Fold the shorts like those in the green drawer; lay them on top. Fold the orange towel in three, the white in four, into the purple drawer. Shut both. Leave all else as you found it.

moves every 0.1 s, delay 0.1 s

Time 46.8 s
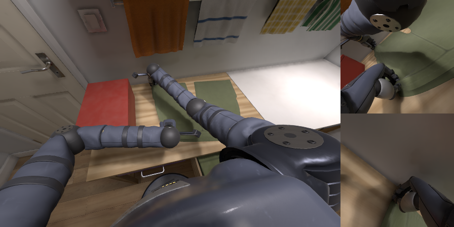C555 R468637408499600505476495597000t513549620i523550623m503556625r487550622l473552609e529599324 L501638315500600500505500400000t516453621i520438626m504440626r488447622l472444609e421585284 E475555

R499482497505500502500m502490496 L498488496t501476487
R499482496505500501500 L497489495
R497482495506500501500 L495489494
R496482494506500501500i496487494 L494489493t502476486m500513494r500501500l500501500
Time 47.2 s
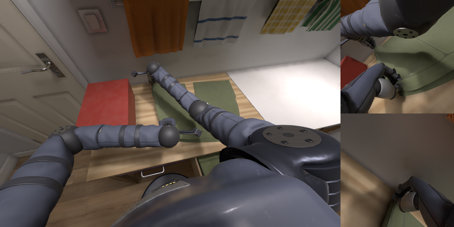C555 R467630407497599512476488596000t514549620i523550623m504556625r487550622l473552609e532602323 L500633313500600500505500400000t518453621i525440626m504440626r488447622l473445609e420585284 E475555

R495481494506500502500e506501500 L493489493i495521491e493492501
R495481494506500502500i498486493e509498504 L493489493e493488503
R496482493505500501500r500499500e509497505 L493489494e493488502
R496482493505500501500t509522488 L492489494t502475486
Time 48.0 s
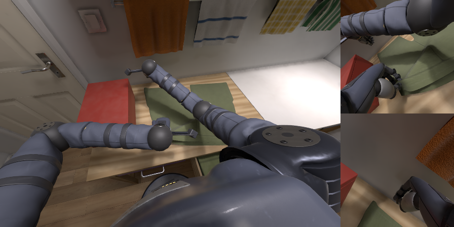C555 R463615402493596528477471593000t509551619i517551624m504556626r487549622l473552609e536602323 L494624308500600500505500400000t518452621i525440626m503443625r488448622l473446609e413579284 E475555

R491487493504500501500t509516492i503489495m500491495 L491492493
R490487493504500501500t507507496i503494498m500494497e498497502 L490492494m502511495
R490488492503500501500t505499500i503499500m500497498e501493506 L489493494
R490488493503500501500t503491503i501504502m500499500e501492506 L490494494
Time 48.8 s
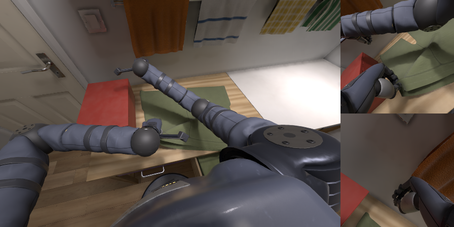C555 R455605397491592538478461589000t513543622i522554626m504555626r487550622l473553609e533600324 L485619303500600500505500400000t518452621i516439626m504443625r488449622l473447609e405576281 E475555

R492491495503500501500t504524489i499486494m501492496 L492495496
R496496497t501494502i500498500m500497500 L496497497
Rt500494503m500498501
Ri498500501
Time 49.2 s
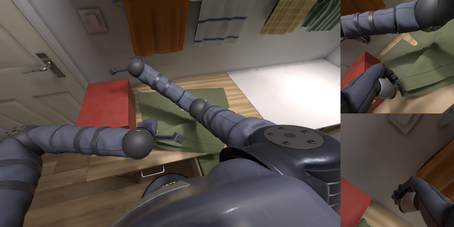C555 R452601395490590542479457588000t514548620i524551625m504553625r487550622l473553609e531599324 L482616301500600500505500400000t518452621i516439626m504443625r488449622l473447609e402575279 E475555

hold
Rt501501501 L500500500
Rt502507497i499494498m500497498
Rt503520490i498487494m501493496
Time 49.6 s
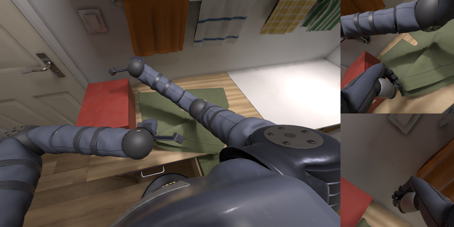C555 R452601395490590541479457588000t514541624i522552626m504551626r487550622l473553609e531599324 L482617301500600500505500400000t518452621i516439626m504443625r488449622l473447609e402575279 E475555

Rt504524488i498485493m501492496
Rt502514494i499491496m501495498
R501502499499498500500t502510495i499493497m500497498r500501500l500501500
R503505499496495499500t501501498i499499499m500502499r500504500l499504500
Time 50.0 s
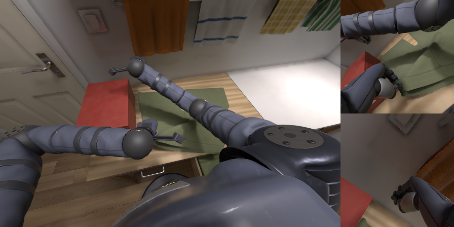C555 R452601395489591541479457588000t514546622i523549625m504550625r487550622l473553609e531599324 L482617301500600500505500400000t518452621i516439626m504443625r488449622l473447609e402575279 E475555

R505507499494493498500t500489501i499508501m500508500r500510500l500507500
R505508499494492498500t500485502i500511501m500509501r500510500l500507500
R505509498494492499500i500512501m500509501r500508500l500507500
R504509498494492499500t500488501i499512500m500510500r500508500l500508500
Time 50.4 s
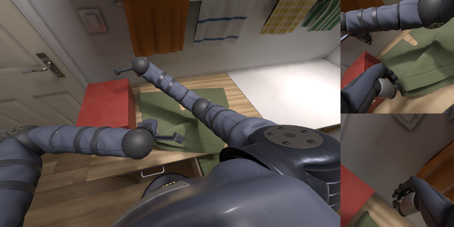C555 R453605394488594533469465588008t514535623i523558626m504558625r487560622l473560609e534599325 L482617301500600500505500400000t518452621i516439626m504443625r488449622l473447609e402575279 E475555

R505508498494493498500t500493501m500508500r500507500l500509500
R505508499494493498500t501492501i499508500m500509500r500508500l500510500
R504509499494492498500i500506500m500507500r500506500l500508500
R504509498494492498500t501493501i499507500m500507500r500507500l500508500
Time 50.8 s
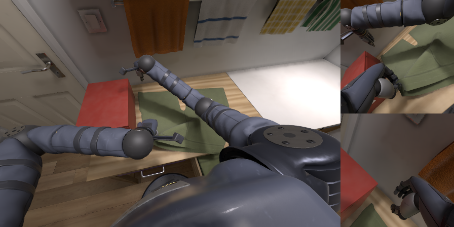C555 R455608393487596524460473587027t514526624i522568626m504567625r487567622l473569609e538599326 L482617301500600500505500400000t518452621i516439626m504443625r488449622l473447609e402575279 E475555

R503510498495493498500m500506500r500506500l500506500
R502511498495494499500t500495500i499505499m500505500r500506500l500505500
R501512498495495498500t500495500i500505500m500505500r500506500l500505500
R500513498496495498500t500495500m500504500
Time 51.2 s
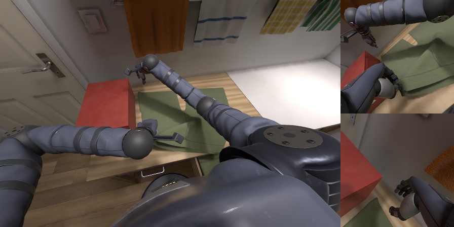C555 R456613392487598514449482584042t515519625i521575625m504576625r487576622l473578609e540599326 L482617301500600500505500400000t518452621i516439626m504443625r488449622l473447609e402575279 E475555

R499513497496495498500t500494500i500505500m500505500r500505500l500505500
R500513497496496497500
R500513498496496497500t500495500i500505500m500505500r500505500l500505500
R499513498496495498500
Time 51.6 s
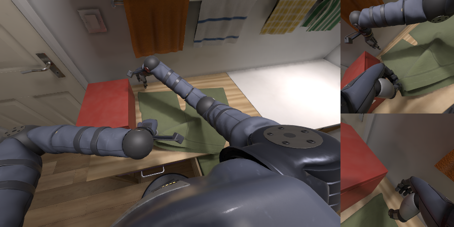C555 R457619391491599507443489581053t515513625i521581625m504581625r487582622l473584609e539599326 L482617301500600500505500400000t518452621i516439626m504443625r488449622l473447609e402575279 E475555

R499513498496495498500t500496500i500505500m500504500r500504500l500501501
R499513498496495498500m500503500l500501500
R499514497496496498500t501495500i500504500m500504500r500504500l500502500
R500514497497496498500i500503500
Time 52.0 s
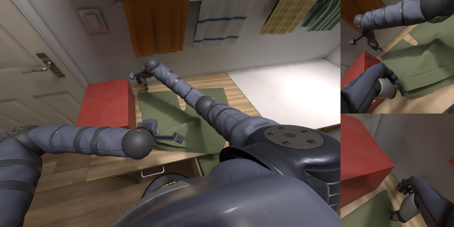C555 R456625390494600500437496577062t514509625i521586625m504585625r487586622l473586610e539598326 L482617301500600500505500400000t518452621i516439626m504443625r488449622l473447609e402575279 E475555

R500514498498497498500
R500514498498498498500t500499500m500501500l500502500
R499515498
R499515498
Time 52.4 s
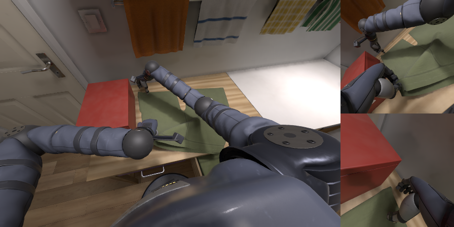C555 R456631389496600497434500575068t515505625i521588626m504588625r487588622l473590609e537599326 L482617301500600500505500400000t518452621i516439626m504443625r488449622l473447609e402575279 E475555

R499515498
R499515499
R499512499l499502499
hold
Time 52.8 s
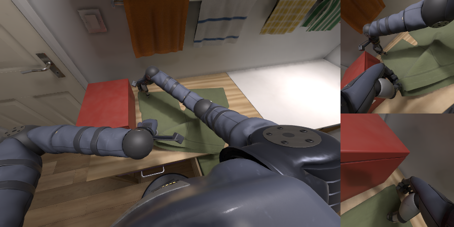C555 R456637388496600497434500575068t515505625i521588626m504588625r487588622l473589609e537601324 L482617301500600500505500400000t518452621i516439626m504443625r488449622l473447609e402575279 E475555

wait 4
R500499500
hold
hold
hold
R499502497
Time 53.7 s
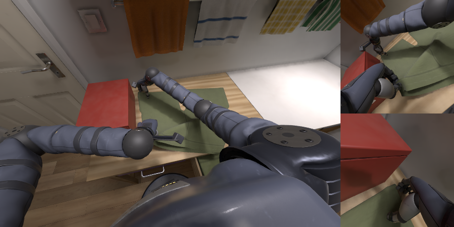C555 R456638388496600497434500575068t515505625i521588626m504588625r487588622l473587610e537601324 L482617301500600500505500400000t518452621i516439626m504443625r488449622l473447609e402575279 E475555

R499504494
R498504492
R498504493
R499505495
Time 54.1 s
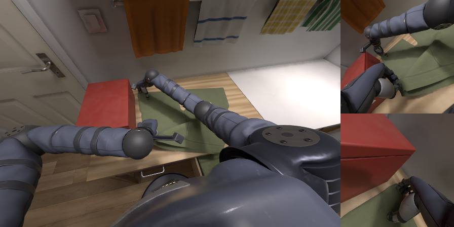C555 R455639386496600497434500575068t515505625i521588626m504588625r487588622l473587610e537602323 L482617301500600500505500400000t518452621i516439626m504443625r488449622l473447609e402575279 E475555

R500505497
R500504499
R500504499
R500503499
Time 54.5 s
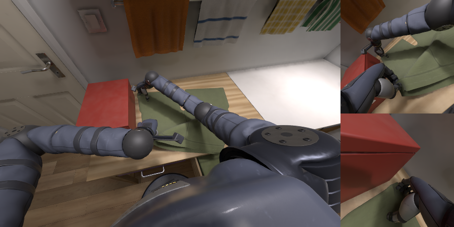C555 R455641385496600497434500575068t515505625i521588626m504588625r487588622l473587610e538604322 L482617301500600500505500400000t518452621i516439626m504443625r488449622l473447609e402575279 E475555

hold
hold
Rt500503500i500499500m500499500r500495500l499498499
R501502499t500513500i500493500m500496500
R502502498t501527497i500486499m500493499
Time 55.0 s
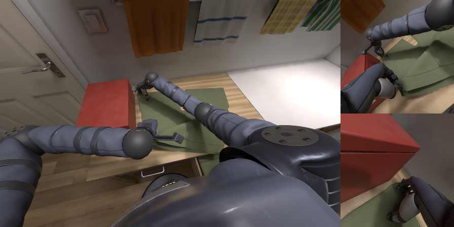C555 R455641385496600497434499575068t515505625i521588626m504588625r487588622l473587610e538604322 L482617301500600500505500400000t518452621i516439626m504443625r488449622l473447609e402575279 E475555

R502502498t502538492i500480498m500488499r500497500l500499500
R502502498t502533491i500481497m500486498r500492500l500494500
Rt502518494i500487498m500488499r500490500l500492501
R502501499t500499501i500497500m500495501r500493500l500494500
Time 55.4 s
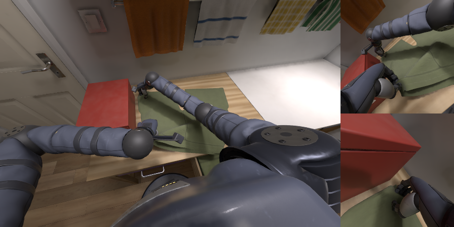C555 R455642384496600497434500575018t517540619i521569624m504577624r487581622l473583609e538604322 L482617301500600500505500400000t518452621i516439626m504443625r488449622l473447609e402575279 E475555

R502501499t498482506i500506502m500502502r500498500
R502501498t498473507i500512502m500506502r500502499l500501500
Rt498480505i500508502m500503502r500500499l500499500
R501502499t499489502i500506501m500503502l500499500
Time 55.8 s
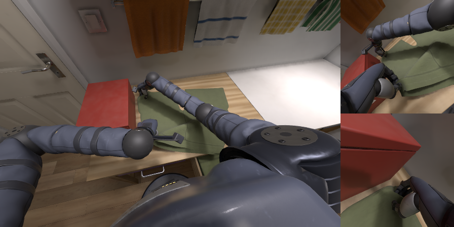C555 R456641384496600497434500575026t516530623i521570625m504573624r487575622l473578609e539605322 L482617301500600500505500400000t518452621i516439626m504443625r488449622l473447609e402575279 E475555

R501502499t500497500i500501500m500499501r500497500l500497500
R502502498t500499500
Rt500502500i500496500m500496500r500497500l500497500
R502503499t501509499i500495500m500498500r500495500l500495500
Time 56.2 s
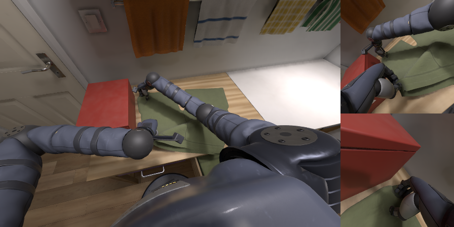C555 R456641383496600497434499575039t515520624i521574625m504574625r487574621l473576609e540605322 L482617301500600500505500400000t518452621i516439626m504443625r488449622l473447609e402575279 E475555

R502503499t501520496i500490498m500496499
R502502498t503531490i500484496m500493498r500496500l500496500
R502502498t503530488i499483495m500491498r500496500l500496500
Rt502520491i499487496m500492498r500496500l500496500
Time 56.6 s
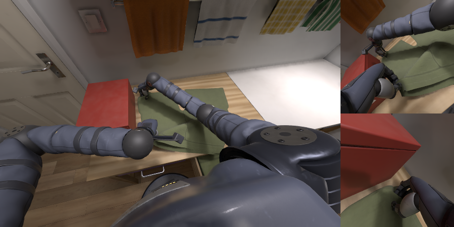C555 R457642382496600497434500575013t516539621i521564624m504569624r487569621l473571609e540605321 L482617301500600500505500400000t518452621i516439626m504443625r488449622l473447609e402575279 E475555

R501501499t501512495m500494499r500495500l500495500
R501500499i500489497r500495500l500495500
R502500499t502513494i500487496m501495499
R502501499t502514494i500486496m501494499r500497500l500497500
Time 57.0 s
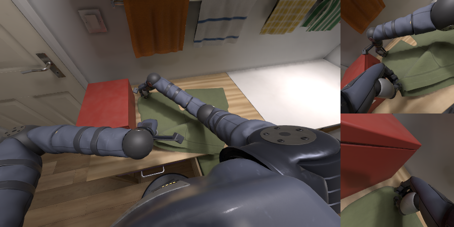C555 R457642382496600497434500575000t517547618i520562623m504563623r487563621l473565610e541606321 L482617301500600500505500400000t518452621i516439626m504443625r488449622l473447609e402575279 E475555

R501501498t502515493i499485496r500497500l500498500
R501501498t502517492i499484495m500493499l500498500e504499502
R501501498t502518491i499482494m500493498r500497500l500497500e504499502
R502502499t502519490m500492497e503500500
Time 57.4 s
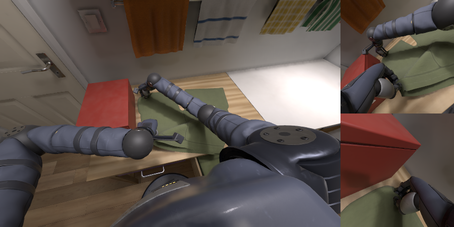C555 R458641381496600497434500575000t517547619i520562625m504561624r487560621l473562609e542606321 L482617301500600500505500400000t518452621i516439626m504443625r488449622l473447609e402575279 E475555

R502502499t502520489i500481493m500492497r500497500l500497500
R502502498
hold
Rt502521489i499480493
